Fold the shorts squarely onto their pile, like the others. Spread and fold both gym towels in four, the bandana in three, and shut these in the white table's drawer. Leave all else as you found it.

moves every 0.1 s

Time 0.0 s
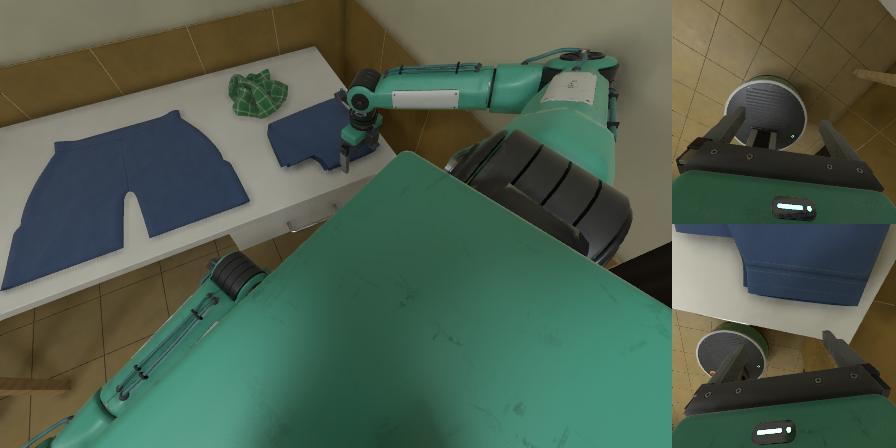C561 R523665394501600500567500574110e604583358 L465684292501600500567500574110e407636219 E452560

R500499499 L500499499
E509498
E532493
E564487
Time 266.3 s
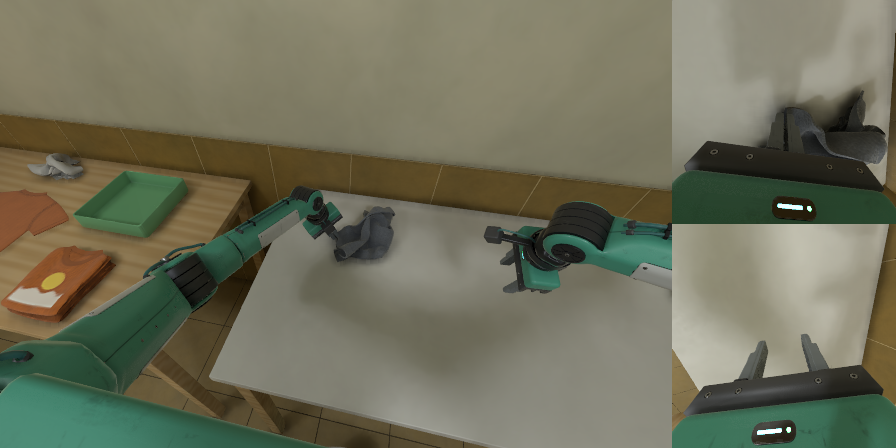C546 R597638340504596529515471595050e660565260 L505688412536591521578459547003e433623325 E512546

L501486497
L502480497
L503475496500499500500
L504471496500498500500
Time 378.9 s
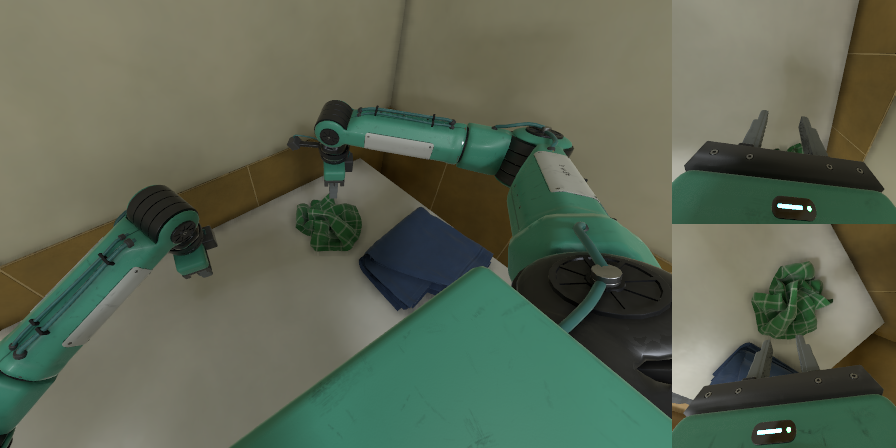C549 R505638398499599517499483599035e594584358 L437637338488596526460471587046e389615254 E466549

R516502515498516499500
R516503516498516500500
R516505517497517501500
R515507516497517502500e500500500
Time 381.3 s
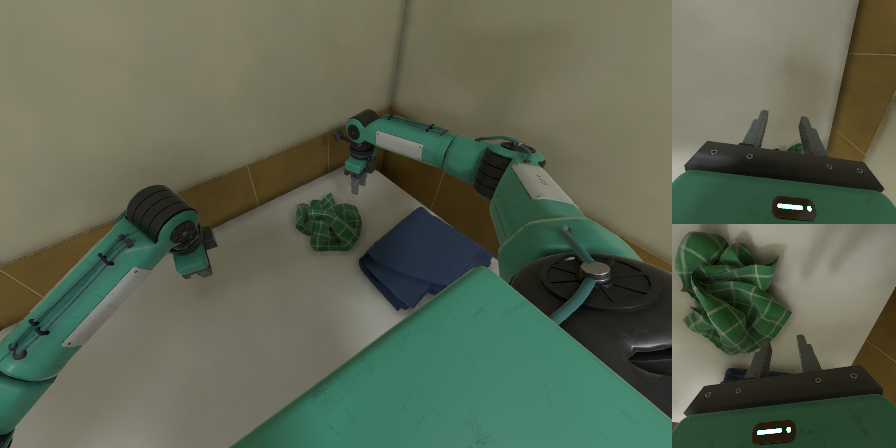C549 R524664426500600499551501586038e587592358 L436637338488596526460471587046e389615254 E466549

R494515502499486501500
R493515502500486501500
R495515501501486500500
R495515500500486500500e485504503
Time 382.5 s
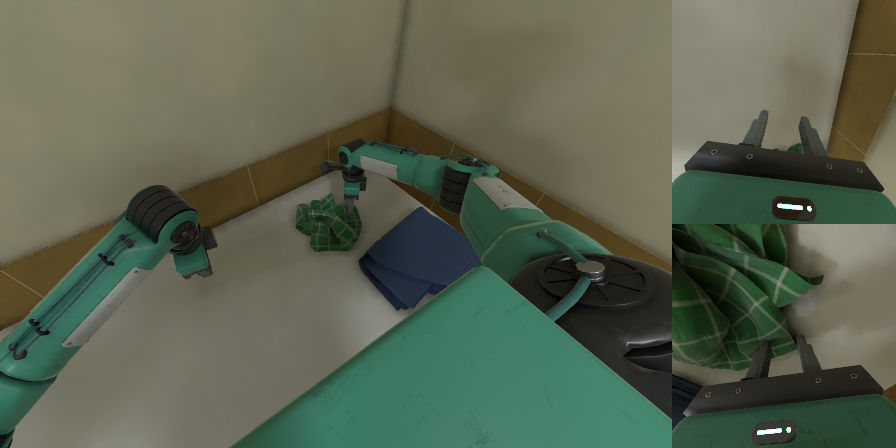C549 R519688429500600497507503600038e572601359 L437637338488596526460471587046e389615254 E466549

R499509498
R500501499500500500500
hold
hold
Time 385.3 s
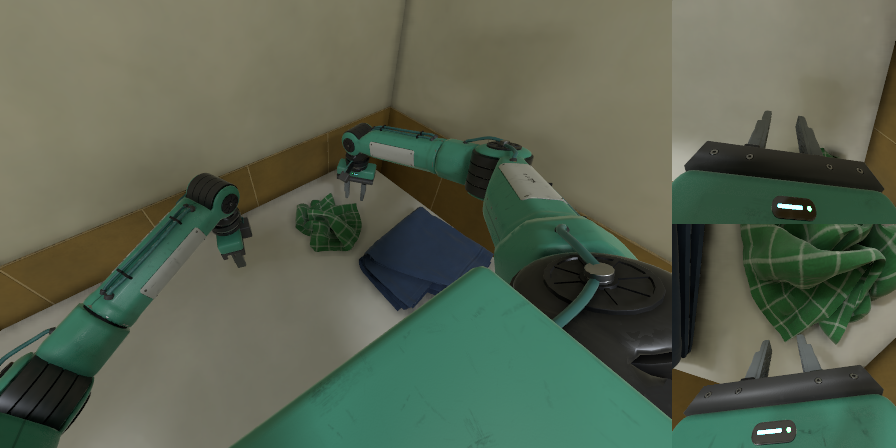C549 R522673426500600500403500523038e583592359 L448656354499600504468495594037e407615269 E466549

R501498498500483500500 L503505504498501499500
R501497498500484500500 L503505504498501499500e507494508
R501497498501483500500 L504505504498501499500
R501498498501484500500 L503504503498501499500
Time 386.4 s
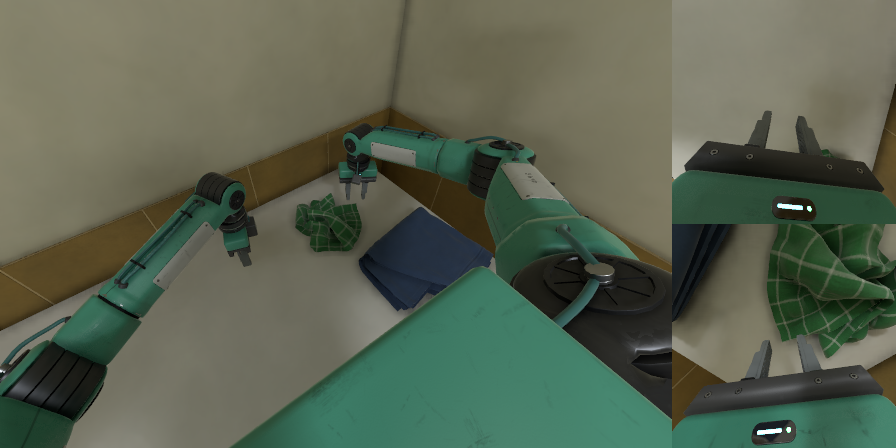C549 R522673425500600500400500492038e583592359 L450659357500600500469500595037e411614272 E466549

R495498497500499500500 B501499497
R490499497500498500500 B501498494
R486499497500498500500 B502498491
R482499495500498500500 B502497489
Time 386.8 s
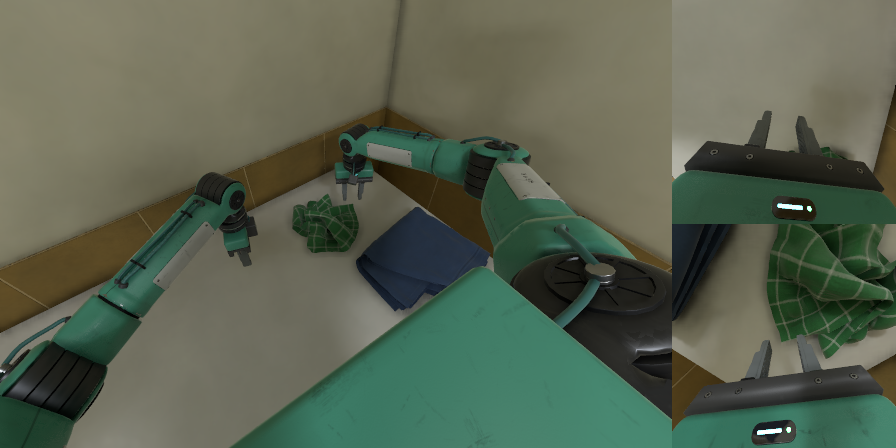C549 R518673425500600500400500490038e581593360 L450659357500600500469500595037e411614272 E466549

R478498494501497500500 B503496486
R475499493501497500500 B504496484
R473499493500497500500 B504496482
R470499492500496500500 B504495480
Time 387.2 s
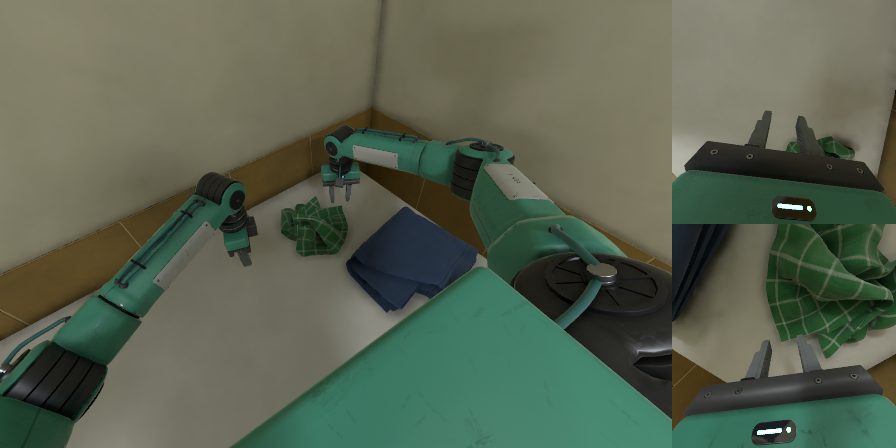C549 R508673423500600500401500486038e574594361 L450659357500600500469500595037e411614272 E466549

R467498490500495500500 B504494479
R467498489500495500500 B505494478
R467498489500496500500e473501503 B505494478
R467498489500496500500e472500503 B505494478
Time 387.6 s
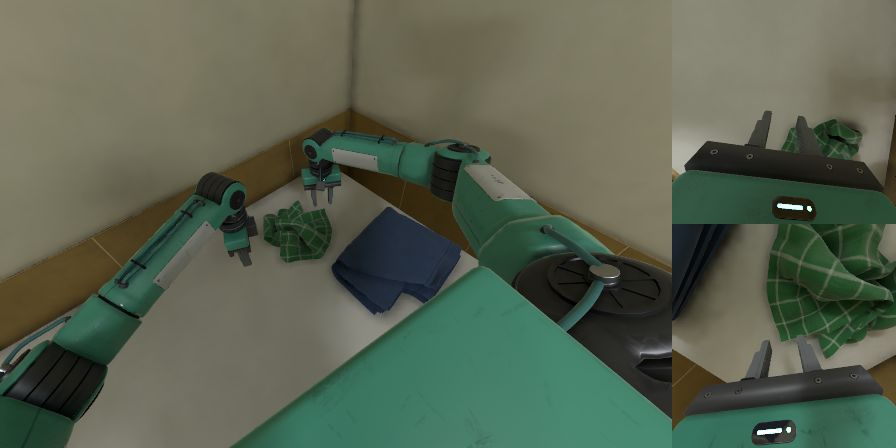C549 R493673419500600500402500479038e564595362 L450659357500600500469500595037e411613272 E466549

R467498488500496500500 B504495478
R469498487500496500500 B504495478
R471498487500496500500 B504495480
R473499488501496501500 B504495482
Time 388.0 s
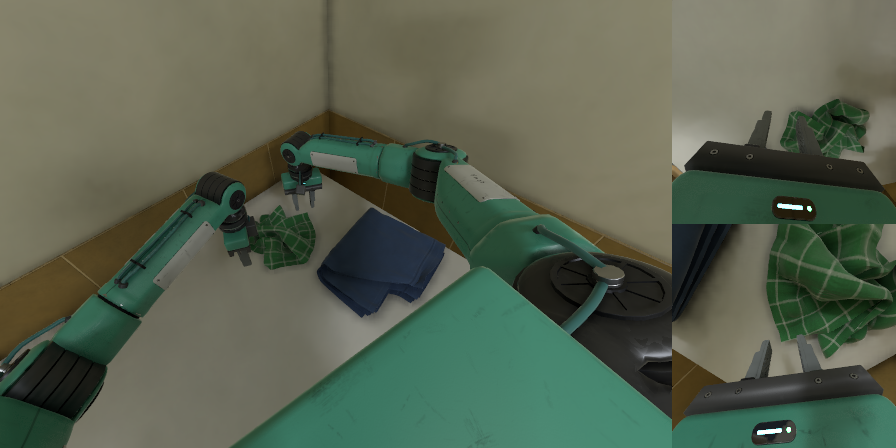C549 R480672414500600500404500473038e555596362 L450659357500600500469500595037e411613272 E466549

R477500489501496500500 B504496484
R480499490500497500500 B503496485
R483498492500498500500 B503497488
R488498493 B502498491
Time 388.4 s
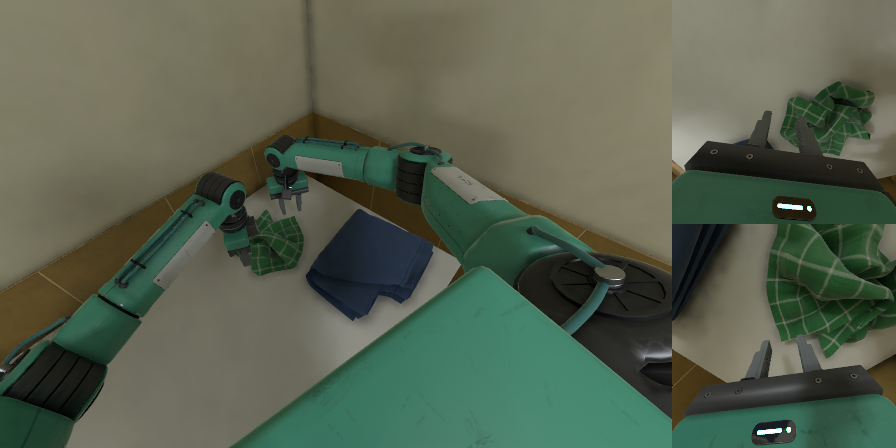C549 R471673410500600500405500468038e548597361 L450659357500600500469500595037e411613272 E466549

R491498494500499500500 B501498494
R495498496 B501499497
R499498498
hold
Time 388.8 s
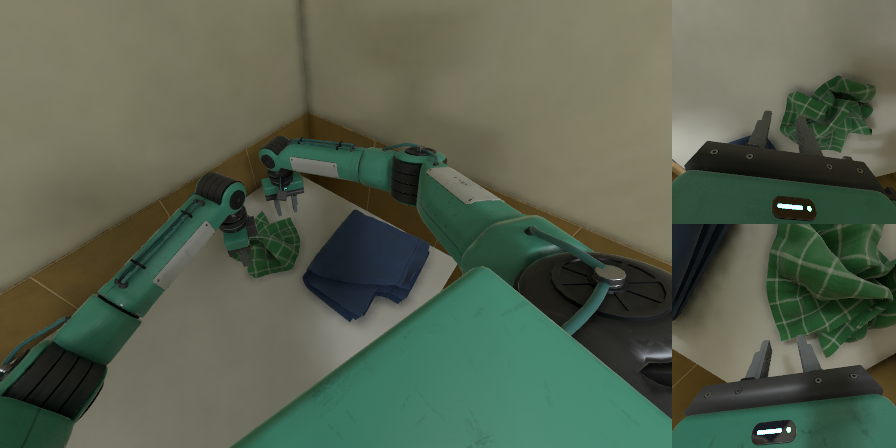C549 R468673409500600500405500467038e546597361 L450659357500600500469500595037e411613272 E466549

hold
hold
hold
E507500
E527500
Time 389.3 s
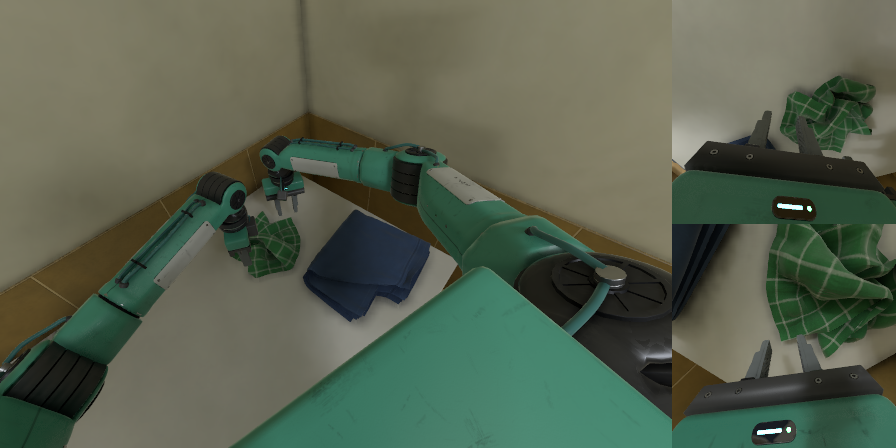C549 R469673409500600500405500468038e547597361 L451659357500600500470500595037e411613272 E466549

E549500
E557500
E545500
hold
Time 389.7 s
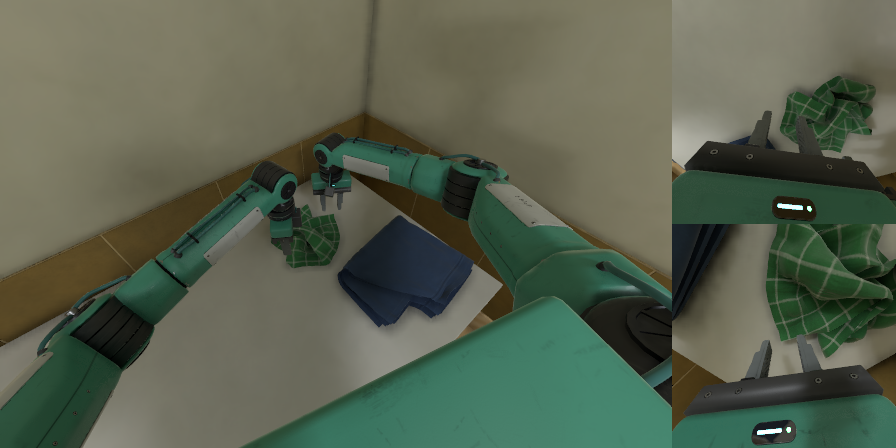C549 R507673413500600500401500488038e573597350 L478659366500600500490500600037e422613291 E478549

hold
hold
hold
hold
hold
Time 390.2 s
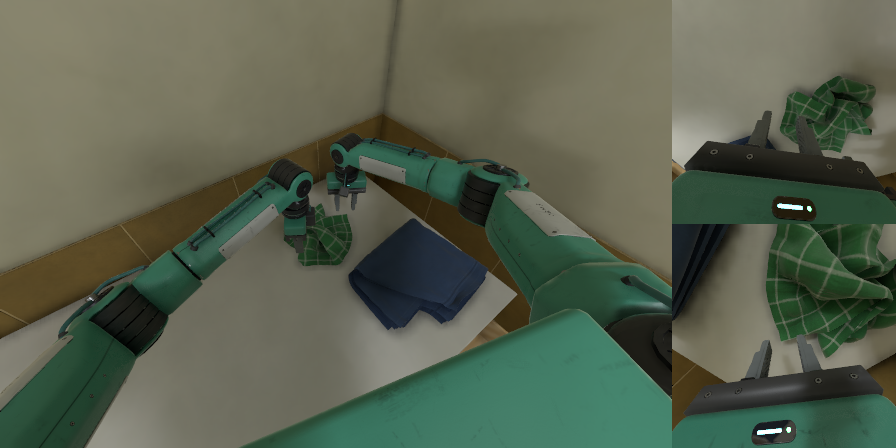C549 R513673413500600500400500492038e577597347 L483659367500600500494500600037e424613294 E480549

R500498498500496500500 L501507502
R500499498500492500500 L503515505
R500499498500491500500 L504519505
R500499498500492500500 L505518505
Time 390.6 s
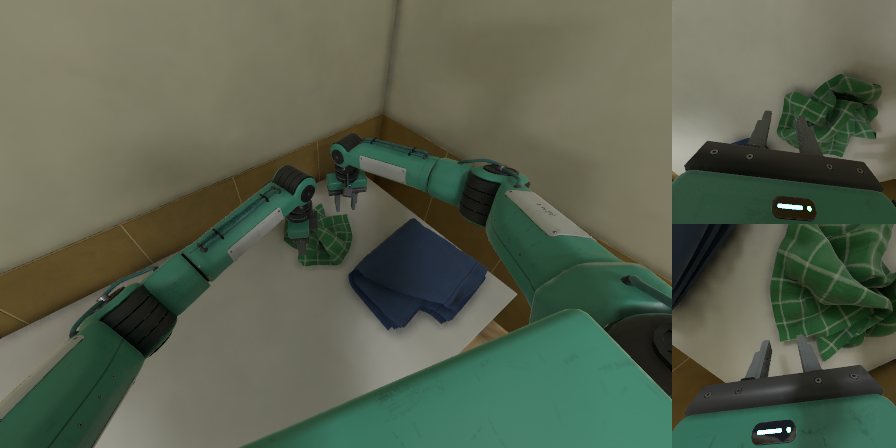C549 R513673413500600500402500481038e577597347 L485666369500600500494500600037e427614294 E480549

R500498498500492500500 L505518506
R501498499501492500500 L503517505
R500499499501495500500 L502510502
R500499498500498500500
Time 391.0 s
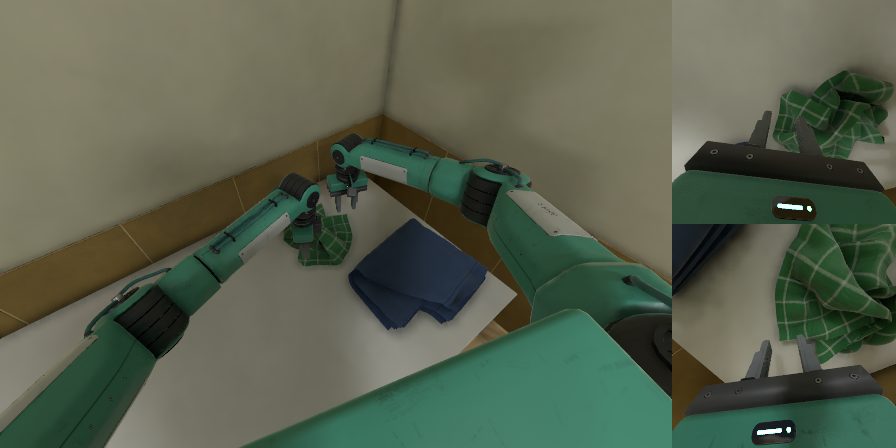C549 R514673413500600500404500472038e578597347 L486672371500600500494500600037e432615294 E480549

hold
hold
R500505499500502500500 L500506500
R501511500500503500500 L501513500501498500500
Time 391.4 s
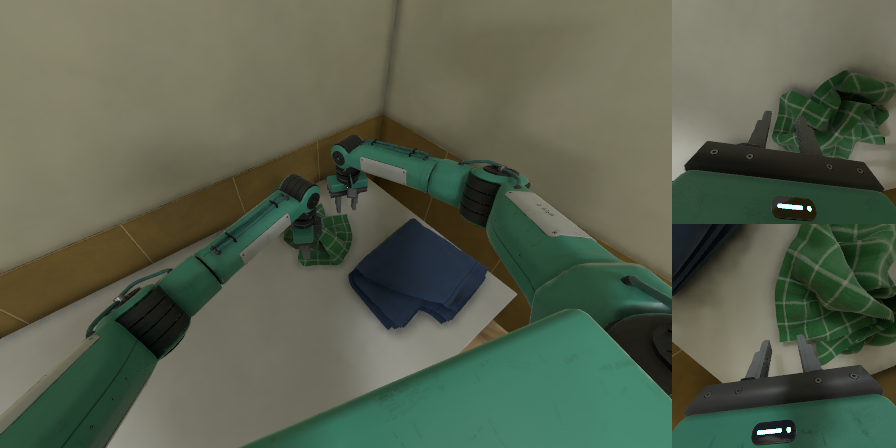C549 R514675413500600500404500474038e578597347 L486674372500600500493500600037e432616295 E480549

R501513500500503501500 L502515500
R501513500500503501500 L502515500501498500500
R501513499500504501500 L501516499501497500500
R500513499500504501500 L500515498
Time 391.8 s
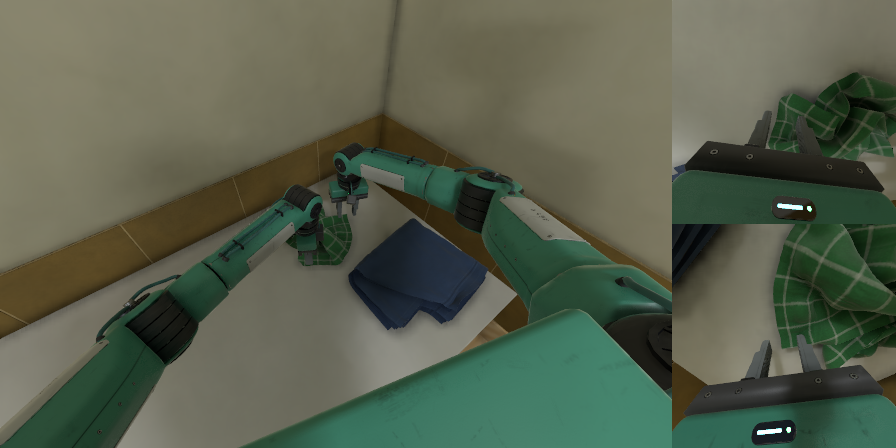C549 R515681413498600500402498479038e576600346 L487681372500600501489499599037e435618293 E480549

R499514499 L499515499501499500500
R499515499 L499515499501499500500e506501500
R500515499 L499516498e506500501
R500514499 L500514499
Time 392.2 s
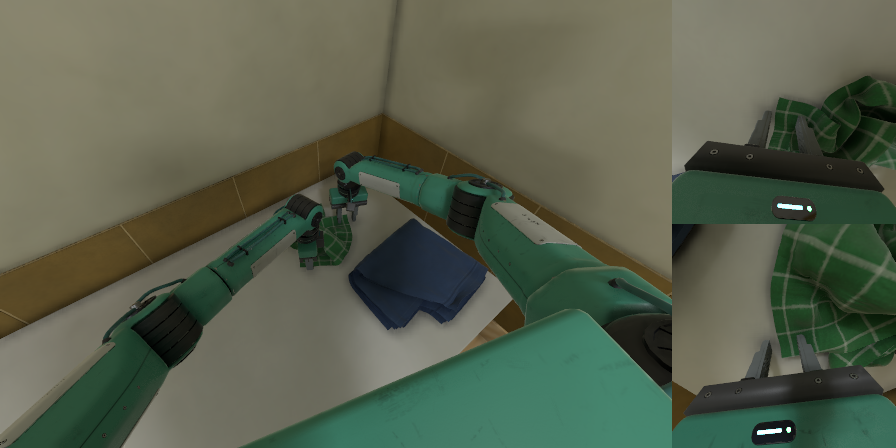C549 R515688413498600499402498480038e573603345 L487688372500600502488498599037e437619293 E480549

R500508498 L500509498
hold
hold
R500500499500501500500
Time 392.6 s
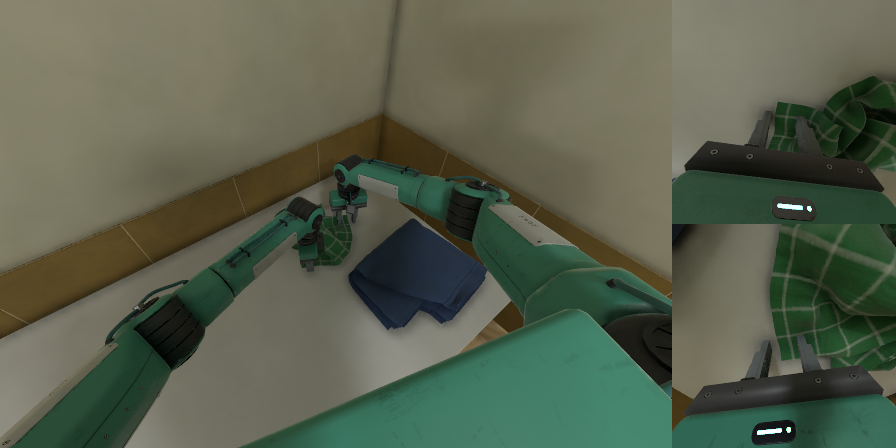C549 R515690414498600500402498480038e572604345 L487690372500600503488497599037e437620293 E480549

hold
hold
R498500498500500501497 L499500500501500500497
R497500498500500503500 L499500502502500501500
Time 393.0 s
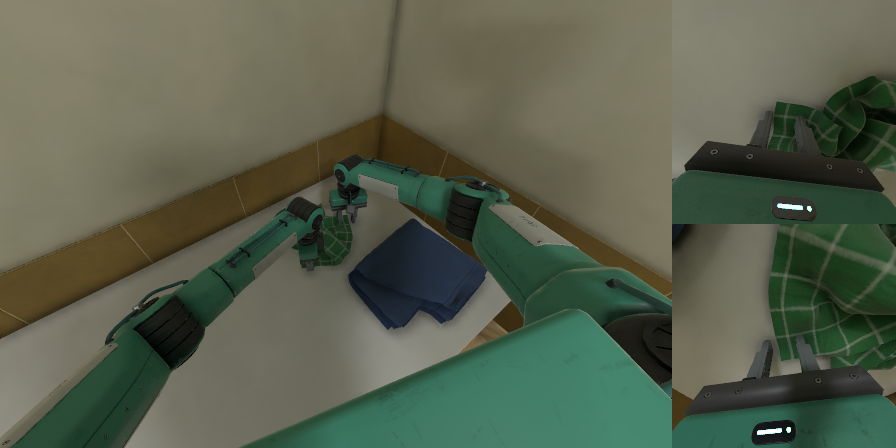C549 R514690414497600500402497480035e572605345 L487690372500600503488497599034e437620293 E480549

R496500498499500503497 L499500503503500501497
R495500498499500503500 L499501504504500500500
R494500498499500504497 L499501503504500500497
R495500498500500504500 L498501503504500500500
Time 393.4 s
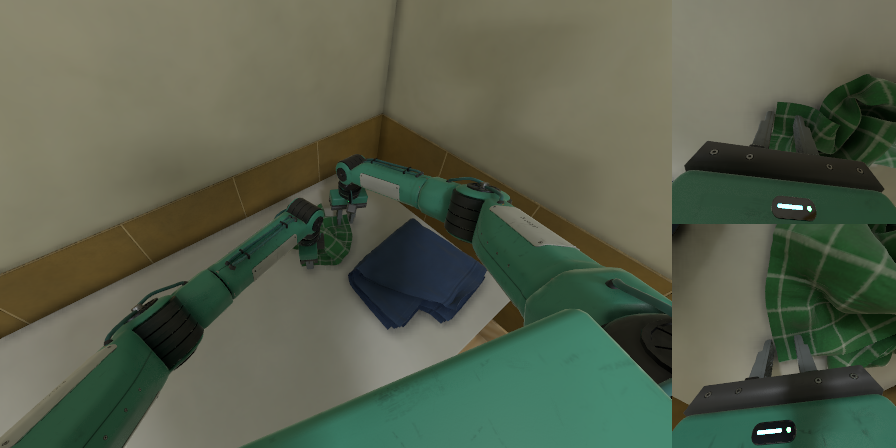C549 R513689414493600498402492481030e572605345 L487689374499600507489493599029e437620293 E480549

R496500498500500504497 L498501503504499500497
R495501498499500504500 L498501504504499501500
R495501498499500504497 L498501503504500501497
R494501498499500504500 L498501504504500500500
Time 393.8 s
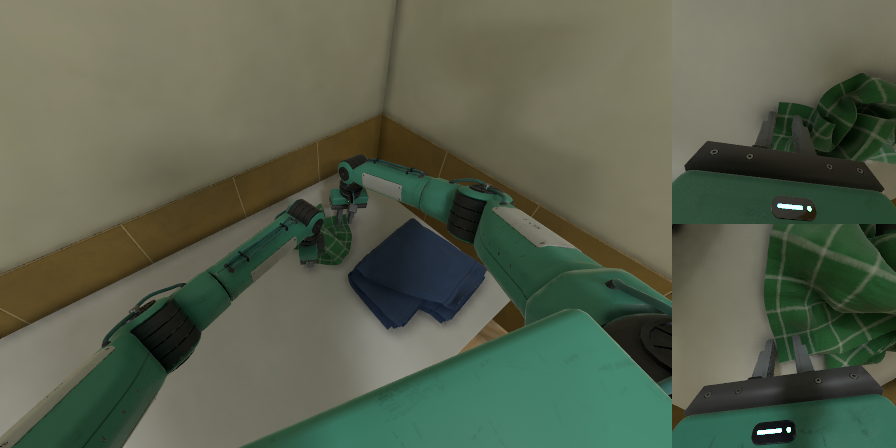C549 R512689414488599498403488481025e573606345 L487689375499599511489489599025e435621292 E480549

R495501498500500504497 L498502503504500500497
R494501498500499504500 L498502503504500501500
R495501498499499502497 L498502502503499501497
L498502502502499500500
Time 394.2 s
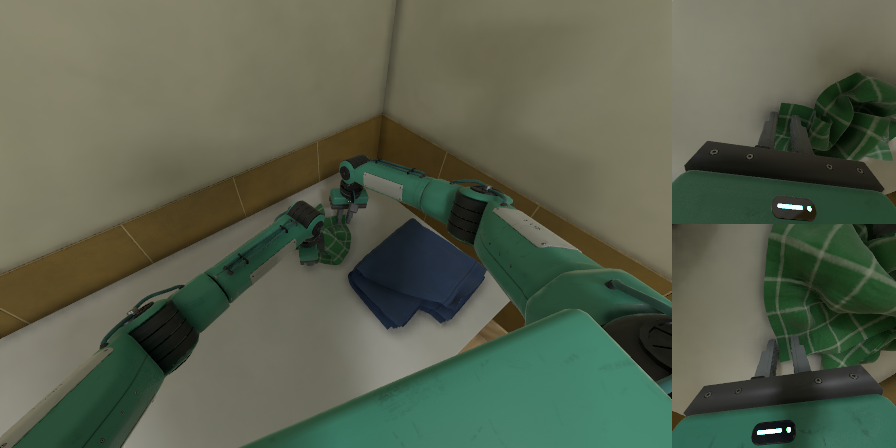C549 R511689413486599497403485480021e573606345 L487689375498599515488485598020e434621292 E480549

R497501499500500501497 L498502501501500500497
hold
R499501499500500501494 L499502500501500500494
hold
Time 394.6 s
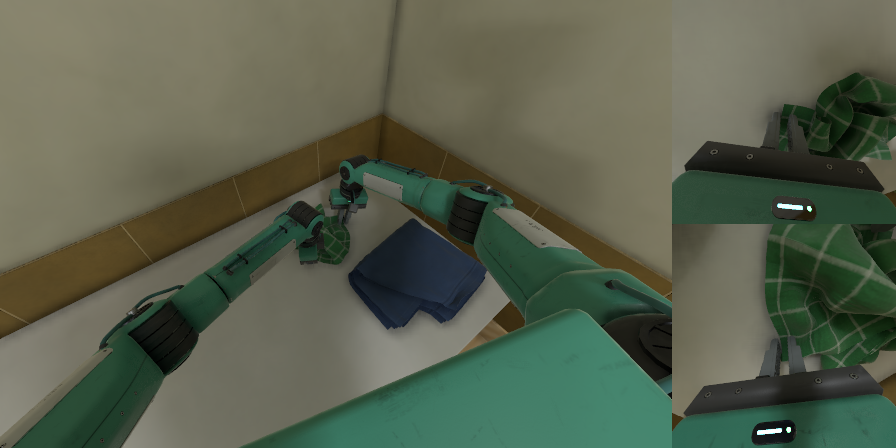C549 R511689413485599496403484480012e573606344 L487689376499599515489485598012e434621291 E480549

R499501499500500500496 L499501499501500500496
hold
R500501499501500500497 L499501499500500500497
hold
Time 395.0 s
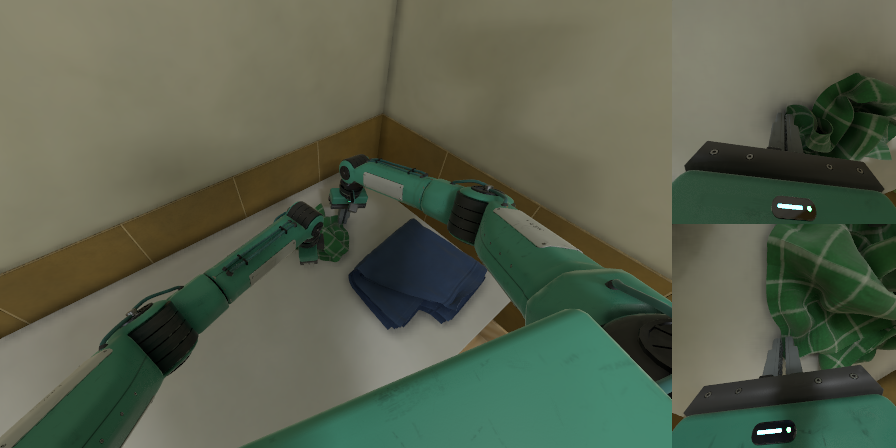C549 R511689413484599497403484480006e574606344 L487689376499599516489484598001e434622291 E480549

hold
hold
R501503499500500499497
hold
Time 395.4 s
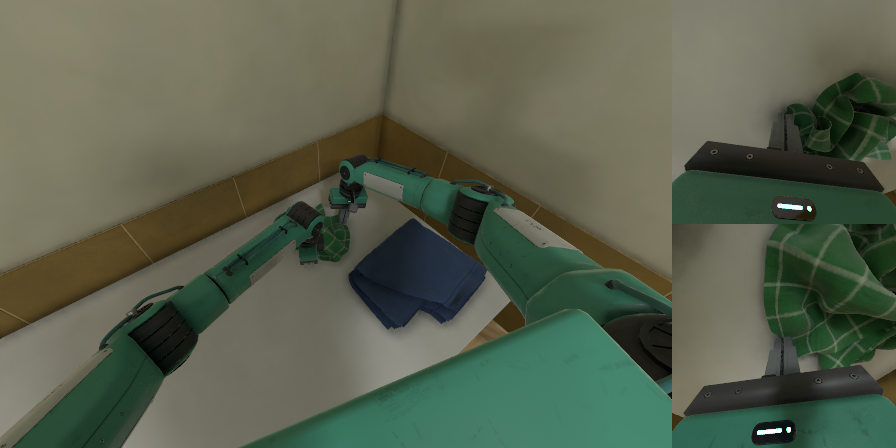C549 R511689413484599497403484480002e574606344 L487689376499599516489484598001e435622291 E480549

R502500498 L499497499
R502494498 L499492499
R501489499 L500487499
R500485499 L500485499
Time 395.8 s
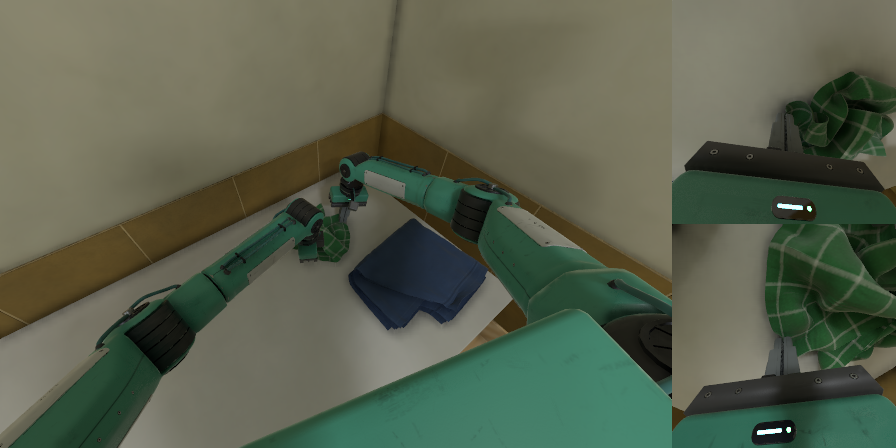C549 R511686413485599497403484480002e576605344 L487686375499599515489484598001e433621290 E480549

R500484498 L499485498
R500485498e501492504 L499486498
R499486498 L500486499
R500486499 L500486499
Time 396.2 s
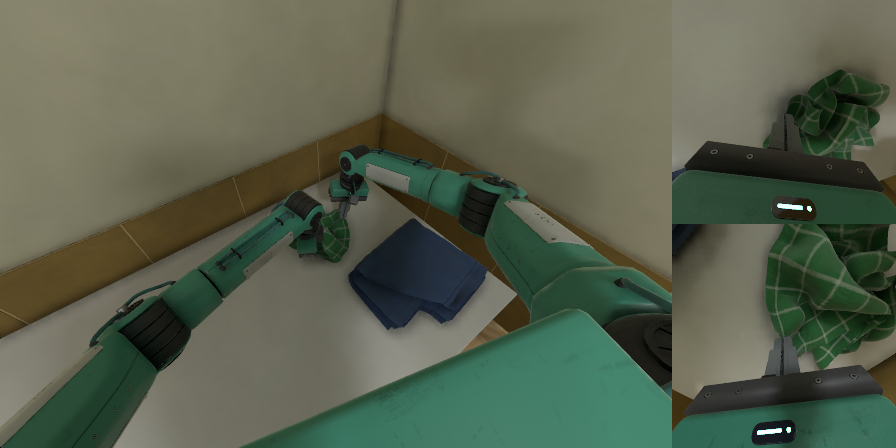C549 R511680413485599497403485480002e578602345 L487680375499599516489484598001e432620291 E480549

R500490499 L499490498
R500494499
L500498499
L500499499
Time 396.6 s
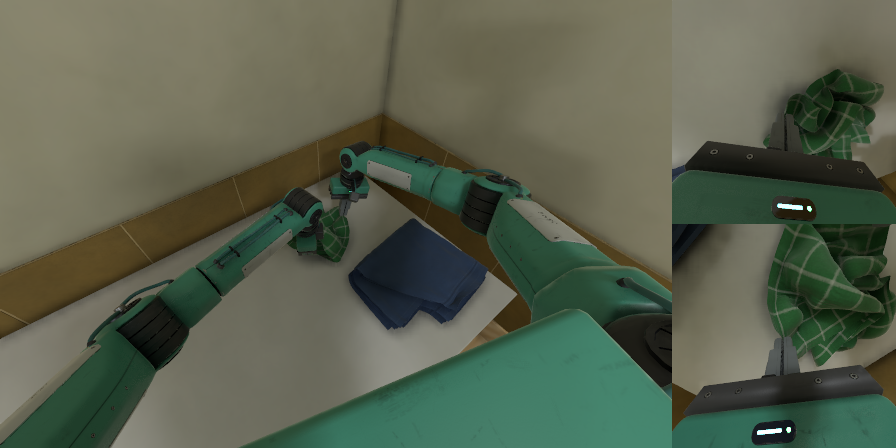C549 R511678413485599497403485480002e579601345 L487678375499599516489484598001e431619292 E480549

hold
L499499498e500496503
R499497498500501500500 L499497498500499500500
R499494498500502500500 L498494499
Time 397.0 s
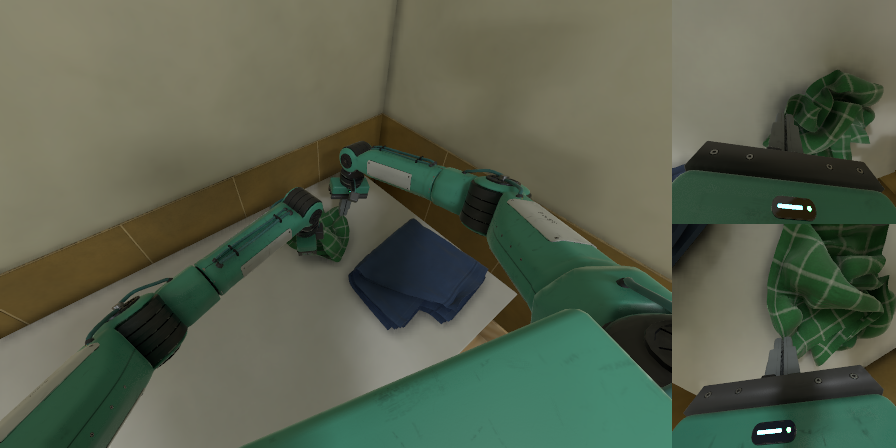C549 R511678412485599497403484481002e579601345 L487678375498599515488485598001e431619292 E480549

R500490499500503499500 L498491498499499500500
R500487499500504498500 L497487498499498500500
R500484499500505498500 L495483497498497500500
R500480498500506497500 L493480496497497499500
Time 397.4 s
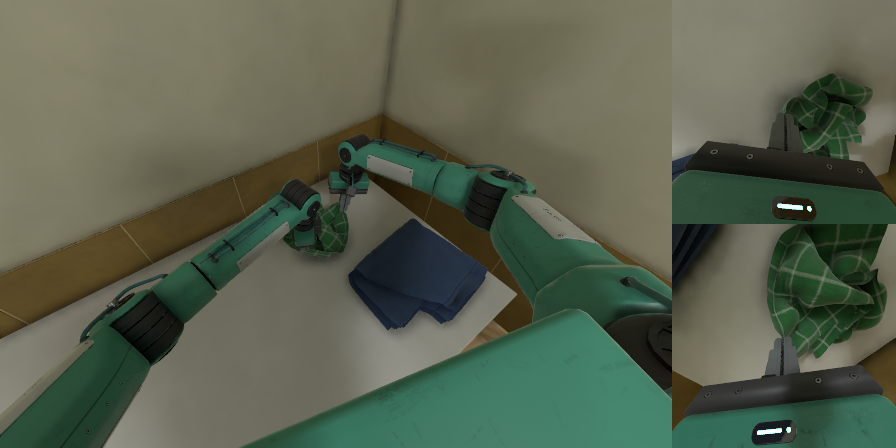C549 R511672413487599498402487488002e580599346 L485672374498599513485487598001e429617293 E480549

R501476498500508496500 L493477496497496499500
R501474498500509496500 L492475495497495499500
R500472498500509496500 L491472494496495499500
R500471497501510497500 L490471493497496500500e492489505
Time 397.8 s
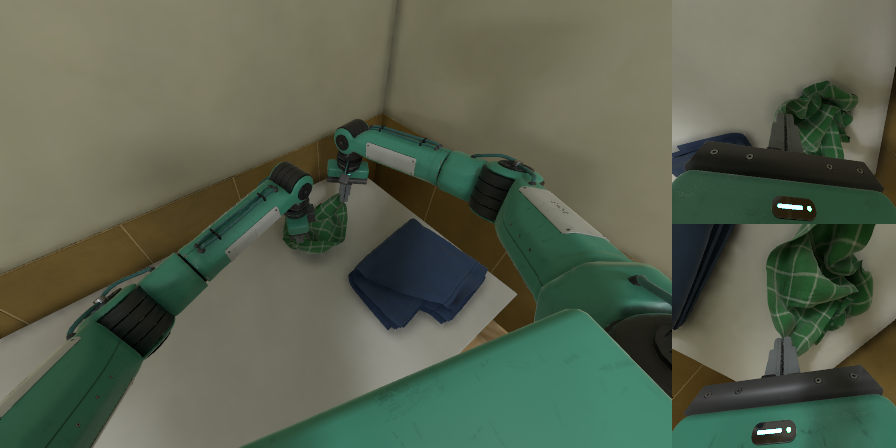C549 R512661412493600500400493501002e582595347 L482661373499600507478493597001e426615294 E480549

R499471497501511498500 L489472494499496500500e489490504
R499472496500512500500 L488473494500496500500
R499472495501513502500 L487472493502496501500
R498472493501513504500e511490500 L486472493503497501500
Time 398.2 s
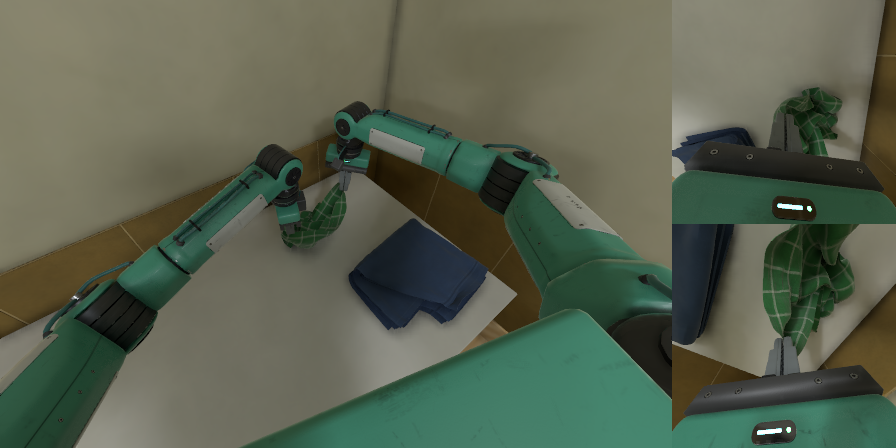C549 R511649411492600503402491520002e586590348 L476649370498600509472491596001e421611294 E480549

R498473490501513504500 L485473492503498501500
R497473489501513504500 L485474491504498501500
R497474488501513504500 L484474491504497501500
R497474487501513504500 L483474491504497502500
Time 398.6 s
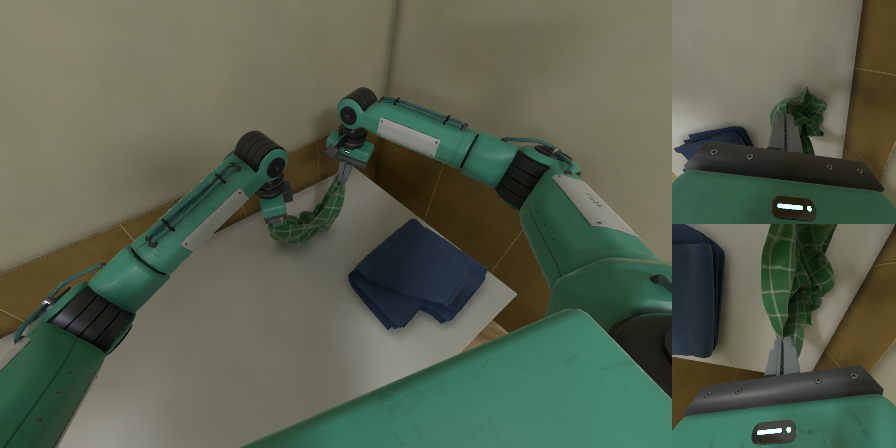C549 R510637407486599507409485539002e592587347 L470638367496599515469485594001e413610293 E480549

R497475486501513503500 L484475491504497502500e484492498
R496475486501513504500 L484475491503497501500e484491498
R495475486502512504500 L483475490503499501500
R494475486502511503500 L482476490503500501500
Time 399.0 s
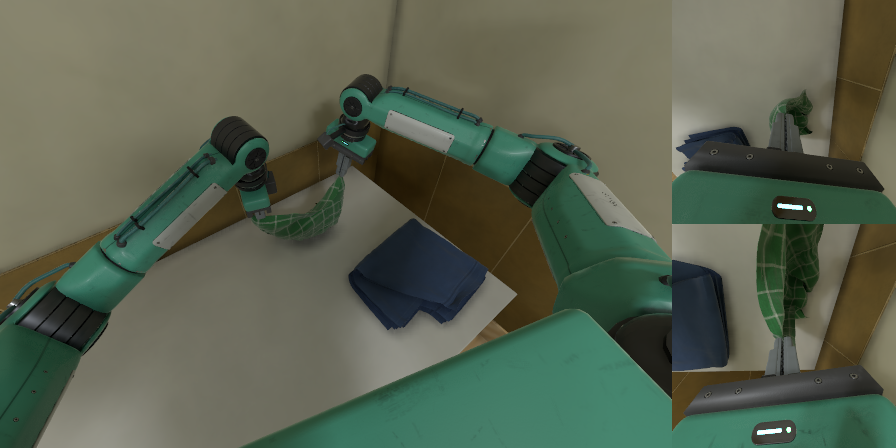C549 R509627401483598513419478555002e597585346 L463627364493598520467479592001e406607291 E480549

R493475484502511502500 L483476490504500501500
R493476483502511502500 L482476489504500501500
R492476481502511503500 L481476488503501502500
R491476479503511503500 L481476488503501502500
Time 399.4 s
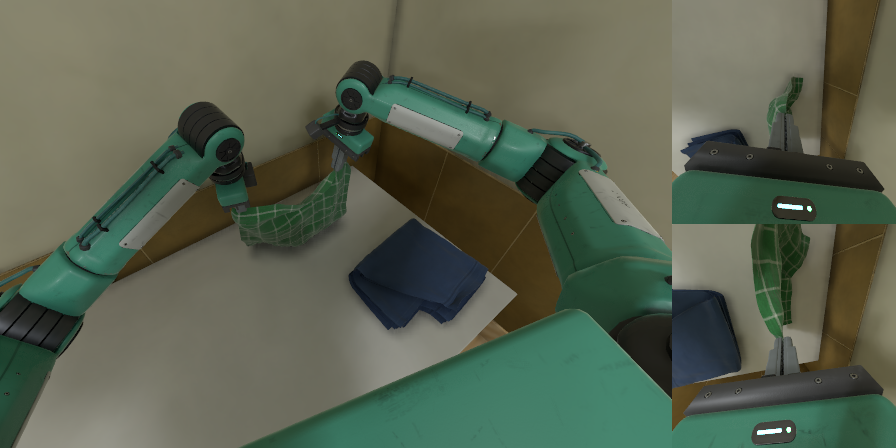C549 R506616394481596519431473567002e599583346 L455617359491596525468473591001e399604289 E480549

R490476478503510503500 L481476489503501501500e478484495
R490478478502510502500 L481478488503501501500e473477494
R489479478502510502500 L480479488504500501500e472475492
R488480478502510503500 L481481487504500501500e472476489
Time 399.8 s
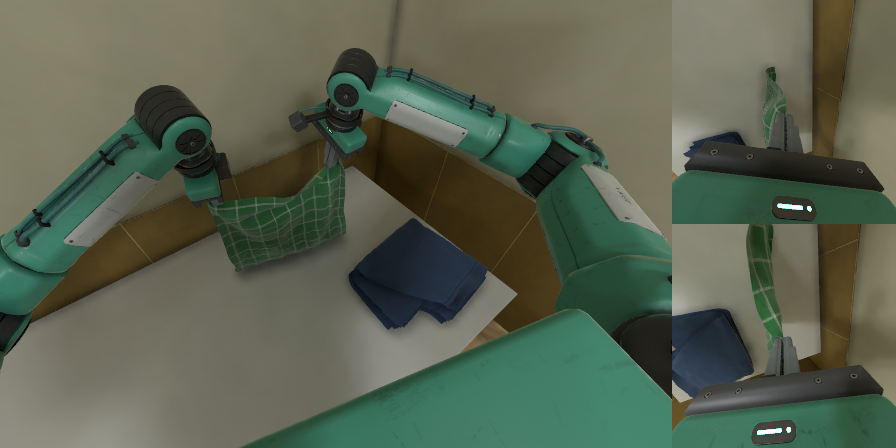C549 R501607385481595526443468576002e598580347 L446607355490595531469468589001e388596286 E480549

R488482478502510503500 L481483486503501501500e476480488
R488484478502509502500 L481483486502502501500e477482487
R487485478502507501500 L481485485502502501500e476481485
R486486478502507500500 L481486484502502501500
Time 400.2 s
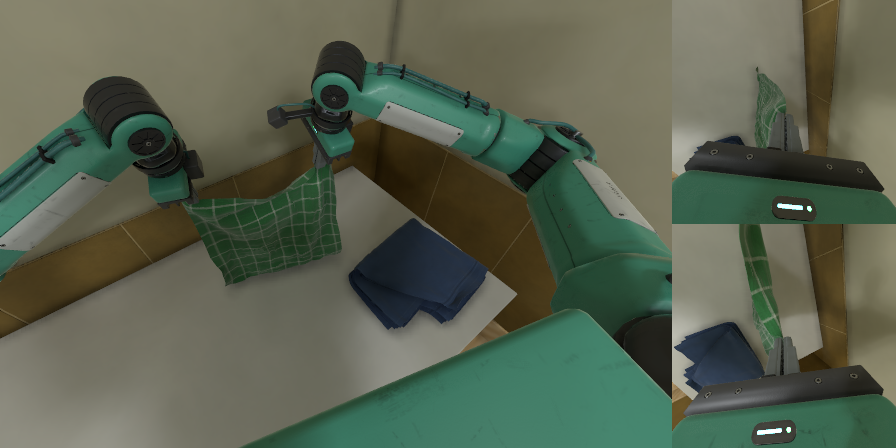C549 R496600376482593531454464581002e594579349 L438601349489593535472464589001e377587280 E480549

R486486477502507501500 L480486484502502500500
R485488477502506501500 L480487484502502500500e482493482
R485489478502506501500e481491506 L482489484e480486481
R486490479501505501500e484484506 L484490484501501501500e481484481
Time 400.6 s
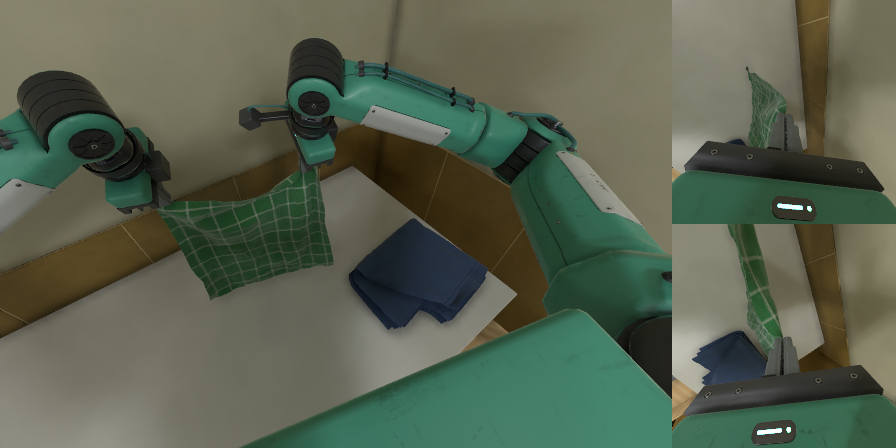C549 R489596367484592536462461584002e587576352 L430596343490592537475461589001e369583271 E480549

R488492481501504501500e487482505 L486492486502502501500e485490483
R490494484501504500500e487488504 L488494489e489497486
R492495488501503500500e488491503 L491495491e492499489
R494496491500503500500e493490503 L494497493500501500500
